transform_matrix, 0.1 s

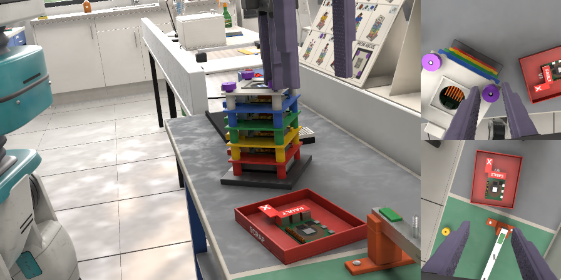R 601 -265 249, 0 0 -100, 91 42 0, 64. L 564 -21 194, 0 0 -100, 27 -96 0, 33. Base. Camera 510 -901 379, -7 95 -30, 99 4 -11
right matrix: -0.420 0.907 0.003 0.601 0.907 0.420 0.002 -0.265 0.001 0.003 -1.000 0.249; gripper: 0.064
left matrix: 0.964 0.267 0.001 0.564 0.267 -0.964 -0.002 -0.021 0.000 0.002 -1.000 0.194; gripper: 0.033
base: 0.000 0.000 0.000

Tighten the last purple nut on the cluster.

right matrix: -0.420 0.907 0.002 0.601 0.907 0.420 0.002 -0.265 0.001 0.002 -1.000 0.249
left matrix: 0.707 0.707 0.002 0.564 0.707 -0.707 -0.001 -0.021 0.000 0.002 -1.000 0.194
